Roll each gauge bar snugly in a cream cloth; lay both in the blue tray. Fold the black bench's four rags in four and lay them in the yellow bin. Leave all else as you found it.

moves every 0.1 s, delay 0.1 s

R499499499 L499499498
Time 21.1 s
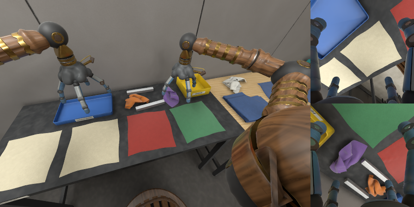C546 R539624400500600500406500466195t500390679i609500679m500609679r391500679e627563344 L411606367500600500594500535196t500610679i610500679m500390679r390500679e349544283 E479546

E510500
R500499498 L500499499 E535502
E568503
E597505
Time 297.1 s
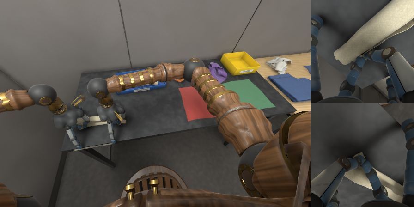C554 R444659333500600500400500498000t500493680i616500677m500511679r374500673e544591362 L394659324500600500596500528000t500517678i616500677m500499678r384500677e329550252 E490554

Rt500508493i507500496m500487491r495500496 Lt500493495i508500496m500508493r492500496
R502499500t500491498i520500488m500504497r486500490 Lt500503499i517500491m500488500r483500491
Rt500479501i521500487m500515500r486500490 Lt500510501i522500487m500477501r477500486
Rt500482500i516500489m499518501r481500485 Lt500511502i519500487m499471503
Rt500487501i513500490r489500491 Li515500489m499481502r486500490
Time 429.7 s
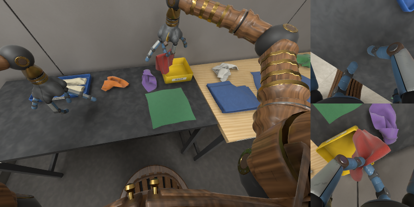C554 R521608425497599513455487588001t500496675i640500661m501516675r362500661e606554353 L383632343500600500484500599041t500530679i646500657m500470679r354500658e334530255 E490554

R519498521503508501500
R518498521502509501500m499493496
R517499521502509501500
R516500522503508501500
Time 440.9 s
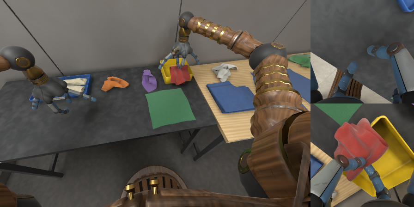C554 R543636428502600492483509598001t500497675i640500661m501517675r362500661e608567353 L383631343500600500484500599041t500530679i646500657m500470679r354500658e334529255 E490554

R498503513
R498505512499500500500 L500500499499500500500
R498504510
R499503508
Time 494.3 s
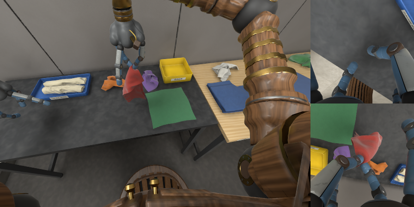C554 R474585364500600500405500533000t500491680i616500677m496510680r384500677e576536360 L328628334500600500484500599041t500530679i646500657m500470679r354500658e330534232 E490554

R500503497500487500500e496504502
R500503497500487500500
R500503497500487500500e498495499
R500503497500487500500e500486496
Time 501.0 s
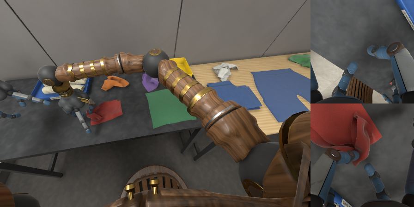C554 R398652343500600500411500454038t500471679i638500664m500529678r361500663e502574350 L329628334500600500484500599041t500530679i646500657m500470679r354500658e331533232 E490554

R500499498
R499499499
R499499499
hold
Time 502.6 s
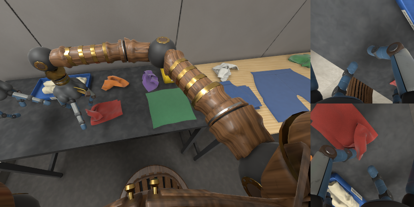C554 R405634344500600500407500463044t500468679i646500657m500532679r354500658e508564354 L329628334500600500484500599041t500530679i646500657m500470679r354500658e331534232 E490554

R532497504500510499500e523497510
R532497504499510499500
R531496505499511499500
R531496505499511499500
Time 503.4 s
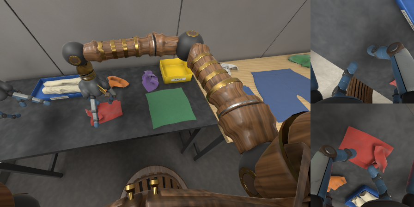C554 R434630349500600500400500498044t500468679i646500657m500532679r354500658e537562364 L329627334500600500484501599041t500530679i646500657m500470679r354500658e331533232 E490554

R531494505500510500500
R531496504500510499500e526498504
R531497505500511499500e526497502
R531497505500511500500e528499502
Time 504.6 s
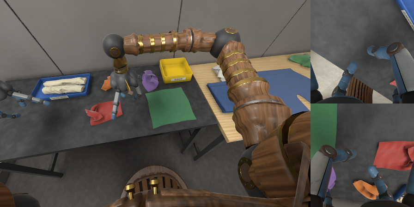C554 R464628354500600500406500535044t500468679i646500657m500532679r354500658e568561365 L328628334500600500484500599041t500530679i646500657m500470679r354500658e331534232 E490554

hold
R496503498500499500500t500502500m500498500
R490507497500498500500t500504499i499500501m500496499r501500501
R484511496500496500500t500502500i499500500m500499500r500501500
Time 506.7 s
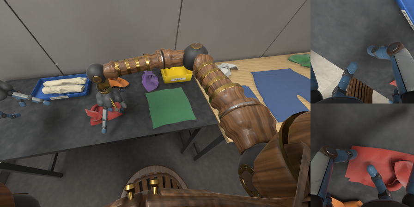C554 R440655350500600500402500519040t500470678i646500657m500530679r354500657e543576364 L329628334500600500484500599041t500530679i646500657m500470679r354500658e331534232 E490554

R501507499
R501506499
R501503499
hold
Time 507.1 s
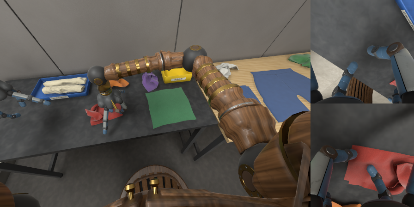C554 R440658350500600500402500519040t500470678i646500657m500530679r354500657e543578364 L329628334500600500484500599041t500530679i646500657m500470679r354500658e331534232 E490554

hold
R502500499
R501501499
R501502499
hold
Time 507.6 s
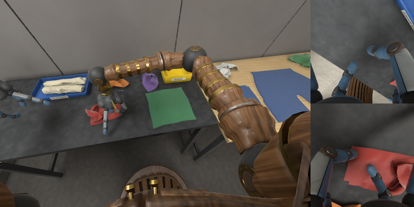C554 R440658350500600500402500519039t500470678i646500657m500529679r354500657e543578364 L329628334500600500484500599041t500530679i646500657m500470679r354500658e331534232 E490554

Rm500501500
hold
R501502499
Rt500500501
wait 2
Rm500501501
R502501499t500499501
hold
Rt500498501m500501501
hold
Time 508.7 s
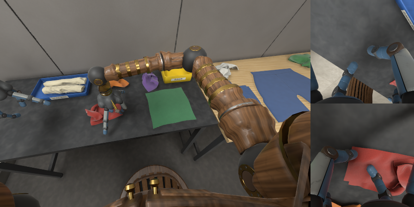C554 R440658350500600500402500519039t500471679i646500657m500530679r354500657e543578364 L329628334500600500484500599041t500530679i646500657m500470679r354500658e331534233 E490554

hold
Rt500505500m500495500
hold
Rt500506500m500495500
Rt500505500m500495500
R501501499t500505500m500495500
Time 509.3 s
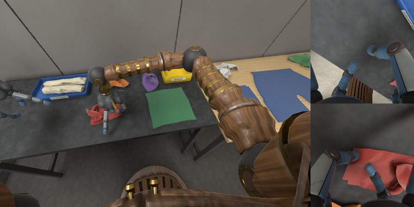C554 R440658350500600500402500519026t500478679i646500657m500524679r354500657e543578364 L329628334500600500484500599041t500530679i646500657m500470679r354500658e331534233 E490554

Rt500505500m500495500
Rt500505500m500495500
Rt500504500m500495500
Rt500504500m500495500
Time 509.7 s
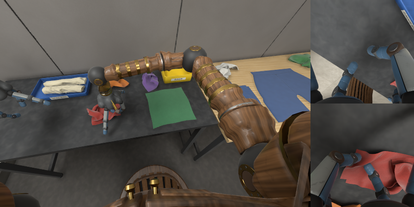C554 R440658350500600500402500519014t500484679i646500657m500518679r354500657e543578364 L329628334500600500484500599041t500530679i646500657m500470679r354500658e331534232 E490554

Rt500504500m500495500
Rt500504500m500495500
R501502499t500504500m500495500
Rt500504500m500495500
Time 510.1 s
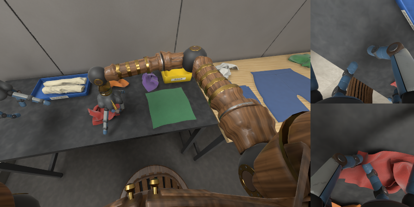C554 R440658350500600500402500519002t500490679i646500657m500512679r354500657e543578364 L329628334500600500484500599041t500530679i646500657m500470679r354500658e331534232 E490554

R502501500t500504500m500495500
Rt500501499m500498499
Rt500506496i497500502m500491495r503500503
Rt500511494i493500506m500485491r507500506
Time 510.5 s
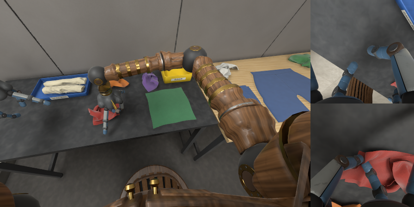C554 R440658350500600500402500519001t500490679i646500657m500510679r354500657e543578364 L329628334500600500484500599041t500530679i646500657m500470679r354500658e331534233 E490554

Rt500513493i492500506m500483490r507500506
Ri492500506r508500506
R501502499i492500506r508500506
Ri492500505r508500506
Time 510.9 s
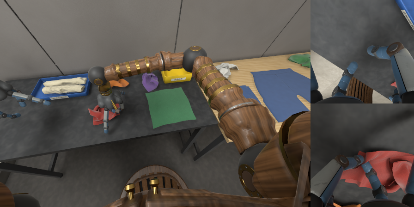C554 R440658350500600500402500519000t500491679i637500665m500510679r362500664e543578364 L329628334500600500484500599041t500530679i646500657m500470679r354500658e331534233 E490554

Ri492500505r508500505
Ri492500505r508500505
Ri492500505r508500505
Ri492500504r508500505
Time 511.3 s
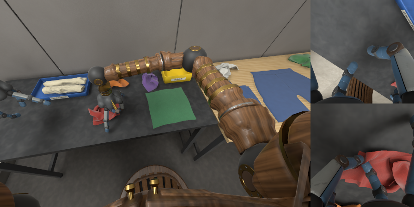C554 R440658350500600500402500519000t500491679i626500672m500510679r373500672e543578364 L329628334500600500484500599041t500530679i646500657m500470679r354500658e331534233 E490554

Ri492500504r507500504
Ri493500504
Ri495500503
Rr502500501
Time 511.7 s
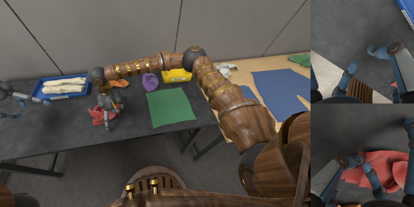C554 R440658350500600500402500519000t500491679i617500676m500510679r380500676e543578364 L329628334500600500484500599041t500530679i646500657m500470679r354500658e331534233 E490554

hold
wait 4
R501498499
R501495499
R501492499
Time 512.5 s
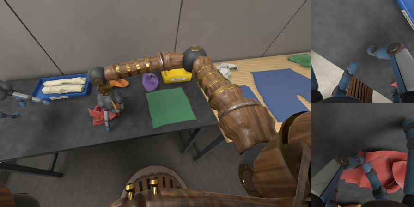C554 R440658350500600500402500519000t500491679i616500677m500510679r381500676e543578364 L329628334500600500484500599041t500530679i646500657m500470679r354500658e331534232 E490554

R500488499500499500500
R500486499
R500485499
R500485499
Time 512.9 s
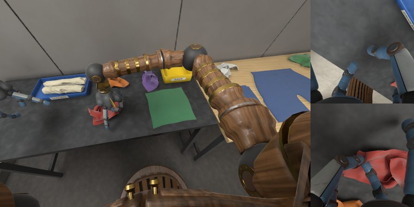C554 R439653350500600500402500518000t500491679i616500677m500510679r381500676e543576364 L329628334500600500484500599041t500530679i646500657m500470679r354500658e331534232 E490554

R500485499
R500487499e497493500
R500490499e497494500
R501493499e498496500
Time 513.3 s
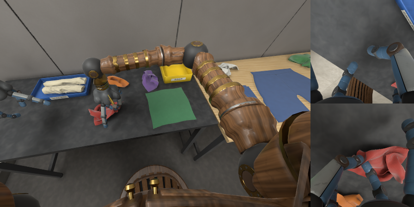C554 R439647349500600500402500518000t500491679i616500677m500510679r381500676e542573364 L329628334500600500484500599041t500530679i646500657m500470679r354500658e331534232 E490554

R501495499e499498500
hold
R501498499
hold
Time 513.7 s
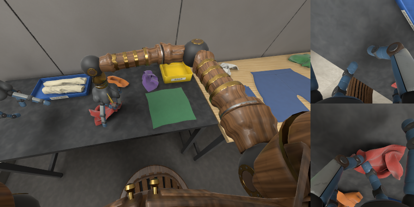C554 R439645349500600500402500518000t500491679i616500677m500510679r381500676e542571364 L329628334500600500484500599041t500530679i646500657m500470679r354500658e331534232 E490554

hold
hold
R501500499500500501500
hold
hold
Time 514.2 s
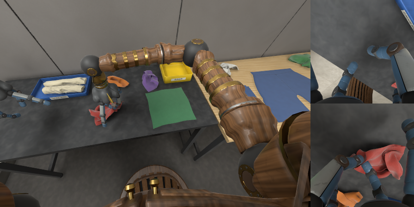C554 R439645349500600500402500518000t500491679i616500677m500510679r381500676e542571364 L329628334500600500484500599041t500530679i646500657m500470679r354500658e331534232 E490554

hold
R499493500
R496486500
R492480499
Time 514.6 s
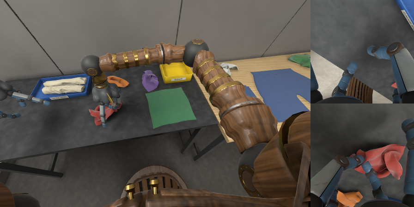C554 R438643349500600500402500518000t500491679i616500677m500510679r381500676e541570364 L329628334500600500484500599041t500530679i646500657m500470679r354500658e331534232 E490554

R490476499
R489473500e485484498
R488471500e484483497
R488470500e483483496
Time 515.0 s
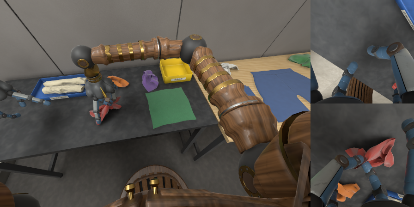C554 R434634350500600500402500518000t500491679i616500677m500510679r381500676e538566364 L329628334500600500484500599041t500530679i646500657m500470679r354500658e331534232 E490554

R487470499
R487469500
R488469500
R488471499
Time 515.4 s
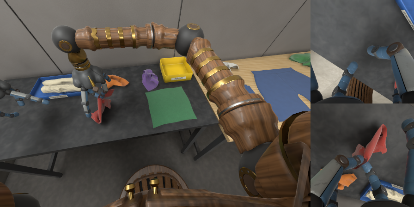C554 R428619350500600500402500518000t500491679i616500677m500510679r381500676e532556362 L329626334500600500484500599041t500530679i646500657m500470679r354500658e331532232 E490554

R487470500e482483494
R486470500e481482493
R486471500e480484492
R485473500e479487491
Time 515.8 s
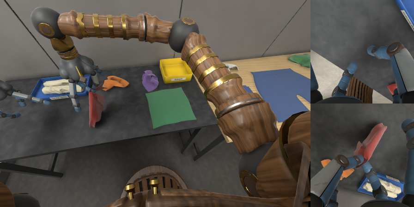C554 R421608350500600500402500518000t500491679i616500677m500510679r381500676e525551360 L329628334500600500484500599041t500530679i646500657m500470679r354500658e331534232 E490554

R483472500e479487490
R483473499e477488489
R482473499e475486487
R482473500
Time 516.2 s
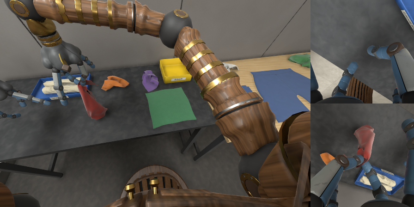C554 R414596351500600499402500518000t500491679i616500677m500510679r381500676e517545356 L329628334500600500484500599041t500530679i646500657m500470679r354500658e331534232 E490554

R483474500
R485477499
R488481499
R492487499
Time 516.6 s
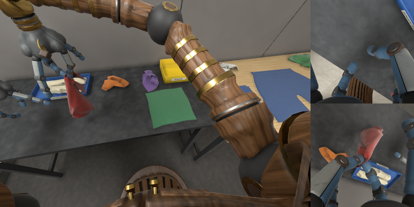C554 R406585351500600499402500518000t500491679i616500677m500510679r381500676e508539350 L329628334500600500484500599041t500530679i646500657m500470679r354500658e331533232 E490554

R496491499
R498494499
hold
hold
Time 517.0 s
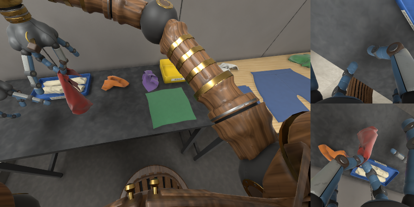C554 R402581351500600500402500518000t500491679i616500677m500510679r381500676e504537348 L329628334500600500484500599041t500530679i646500657m500470679r354500658e331533232 E490554

hold
hold
hold
hold
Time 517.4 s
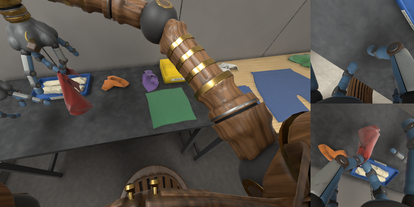C554 R402581351500600500402500518000t500491679i616500677m500510679r381500676e504537348 L329628334500600500484500599041t500530679i646500657m500470679r354500658e331533232 E490554

hold
hold
hold
hold
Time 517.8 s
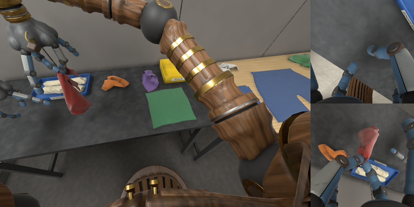C554 R402581351500600500402500518000t500491679i616500677m500510679r381500676e504537348 L329628334500600500484500599041t500530679i646500657m500470679r354500658e331533232 E490554

hold
hold
hold
hold
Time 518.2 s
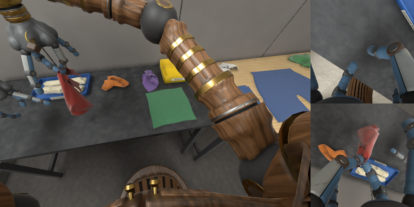C554 R402581351500600500402500518000t500491679i616500677m500510679r381500676e504537348 L329628334500600500484500599041t500530679i646500657m500470679r354500658e331533232 E490554

hold
hold
hold
hold
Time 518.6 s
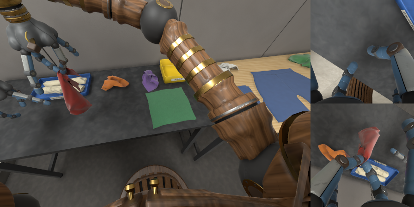C554 R402581351500600500402500518000t500491679i616500677m500510679r381500676e504537348 L329628334500600500484500599041t500530679i646500657m500470679r354500658e331533232 E490554

hold
hold
hold
hold
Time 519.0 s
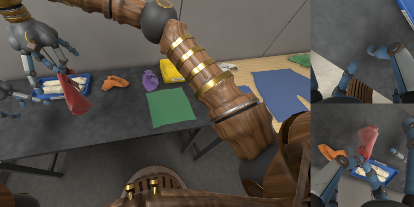C554 R402581351500600500402500518000t500491679i616500677m500510679r381500676e504537348 L329628334500600500484500599041t500530679i646500657m500470679r354500658e331533232 E490554

hold
hold
hold
hold
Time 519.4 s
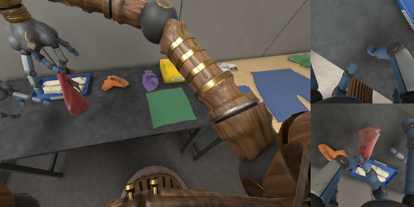C554 R402581351500600500402500518000t500491679i616500677m500510679r381500676e504537348 L329628334500600500484500599041t500530679i646500657m500470679r354500658e331533232 E490554

hold
hold
hold
hold
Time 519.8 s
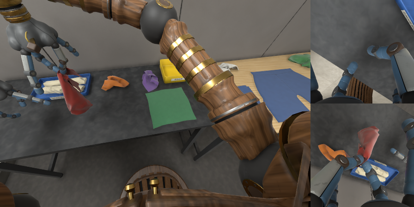C554 R402581351500600500402500518000t500491679i616500677m500510679r381500676e504537348 L329628334500600500484500599041t500530679i646500657m500470679r354500658e331533232 E490554

hold
hold
hold
hold
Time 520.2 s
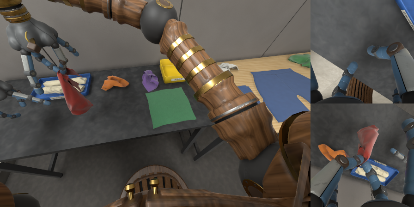C554 R402581351500600500402500518000t500491679i616500677m500510679r381500676e504537348 L329628334500600500484500599041t500530679i646500657m500470679r354500658e331533232 E490554

hold
hold
hold
hold
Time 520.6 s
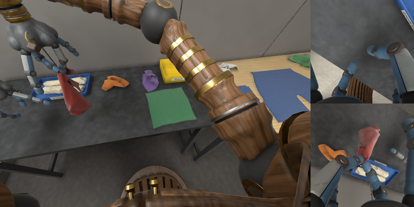C554 R402581351500600500402500518000t500491679i616500677m500510679r381500676e504537348 L329628334500600500484500599041t500530679i646500657m500470679r354500658e331533232 E490554

hold
R506499499500497500500 L503495499501500498500t500503500m500497500
R510498500500493500500 L506491500501500496500t500508500m500492500
R513497501500490500500e507497503 L508488501501500494500
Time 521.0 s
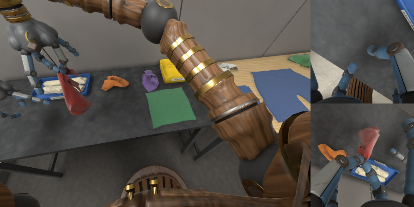C554 R403581351500600500401500516000t500491679i616500677m500510679r381500676e505537348 L329627334501600500484500599042t500531679i646500657m500470679r354500658e331534232 E490554

R516496501500487500500 L509485502502500492500
R519496502500485500500 L510483501502500490500
R519497501500484500500 L511482502502500489500
R519496502500484500500e513494505 L511482502502500489500
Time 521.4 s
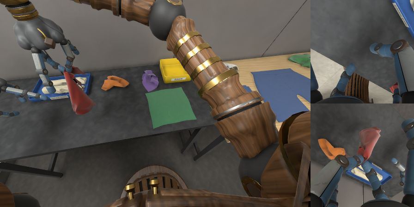C554 R410579353500600500400500494000t500491679i616500677m500510679r381500676e513536352 L334620336515599503484500599056t500538679i646500657m500462679r354500658e330536230 E490554

R519496502499484500500e516488504 L512482502502500489500
R520496501499484500500e515492504 L512482502502499489500
R521496502500484500500 L512483501501500489500
R520496502500484499500 L512483502501500489500
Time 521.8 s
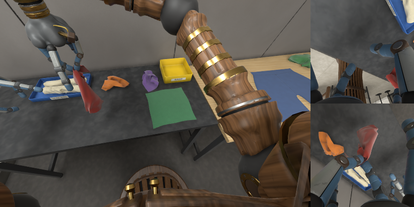C554 R417579353499600500404499472000t500491679i616500677m500510679r381500676e520533354 L339614337529595505483500599056t500538679i646500657m500462679r354500658e330539229 E490554

R519496502500484499500 L513484503502500489500
R520496502500484500500 L513486502502500489500
R520496501500484500500 L515487502502500489500
R520496502500484500500e513500504 L517488503502500491500
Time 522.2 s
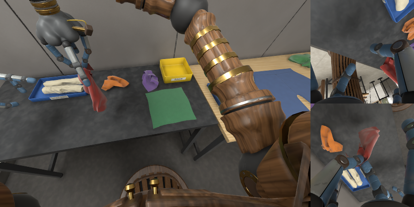C554 R426577355500600500414500449000t500491679i616500677m500510679r381500676e527534357 L344607338545589507484500599056t500538679i646500657m500462679r354500658e329543229 E490554

R520497502499484499500e515493502 L519490503501500492500
R520497502499484499500e516488500 L520491503501500493500
R520496502500484500500e516492501 L520493503501500493500
R520496501500484500500e514500503 L521494503501500493500
